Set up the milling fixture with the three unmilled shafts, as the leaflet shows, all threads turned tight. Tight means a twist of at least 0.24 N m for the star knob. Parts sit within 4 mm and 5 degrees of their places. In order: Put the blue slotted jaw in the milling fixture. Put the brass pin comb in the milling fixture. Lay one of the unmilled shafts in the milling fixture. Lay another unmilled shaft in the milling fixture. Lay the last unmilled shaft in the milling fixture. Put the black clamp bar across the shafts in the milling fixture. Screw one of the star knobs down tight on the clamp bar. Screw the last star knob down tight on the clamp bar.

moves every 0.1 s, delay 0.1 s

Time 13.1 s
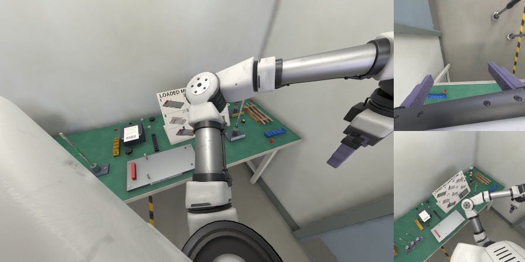C544 R600567299513599495411509454110e511541327 E532544

hold
R500498500
R500492500e500492500
R500484500e500483500
R500477500e500477500
R500473500e501476499
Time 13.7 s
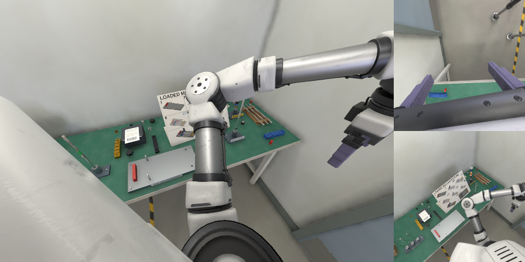C544 R600566299513599495411509454110e512541327 E532544

R500475500e501478499
R500480500e500480500
R500481500e500480500
R500480500e500480500
R500481500e500480500
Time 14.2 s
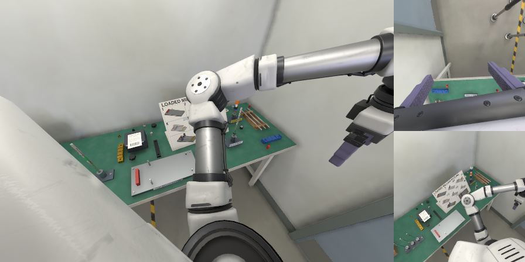C544 R600565299513599495411509454110e512540326 E532544

R500480500e500480500
R500483500e499482501
R500489500e499486502
hold
hold
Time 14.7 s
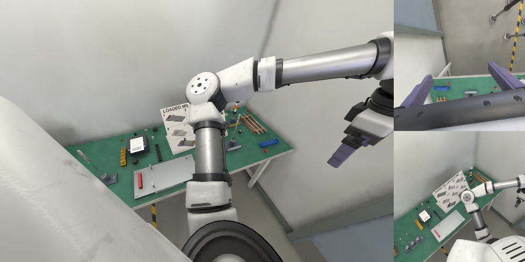C544 R600567299513599496411509454110e512541327 E532544

hold
R500499500
hold
B500499501
B501496505
B503492511
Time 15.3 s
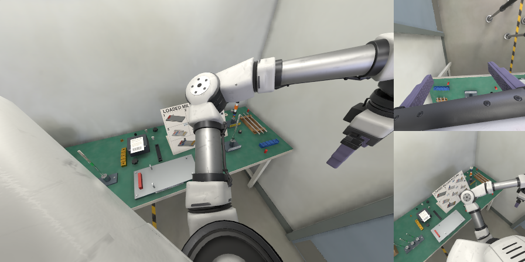C544 R600567299513599495411509454110e512541327 E532544

B505488518
B506483524
B508479530
B509475536
B511471541
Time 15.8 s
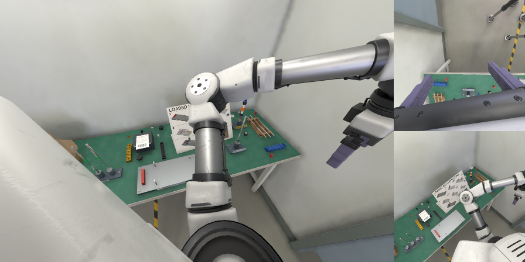C544 R600567299513599496411510454110e512541327 E532544

B512468545
B514465549
B515463553
B515461557
B516460559
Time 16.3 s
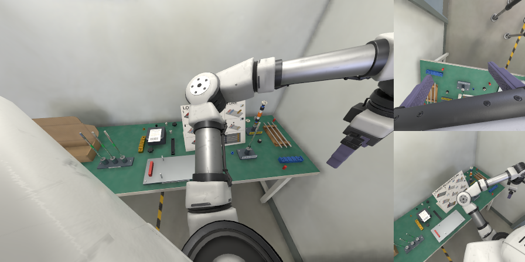C544 R600567299513599495411509454110e511541327 E532544

B517458561
B518457562
B518456563
B517457562
B517458561
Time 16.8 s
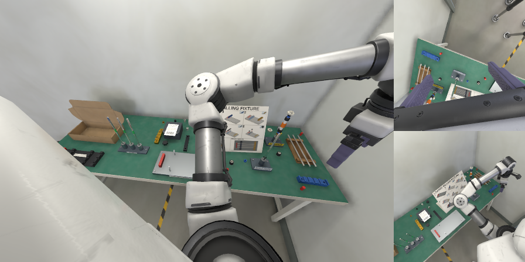C544 R600567299513599495411509454110e511541327 E532544

B517459560
B516459559
B515461556
B514464552
B513467547
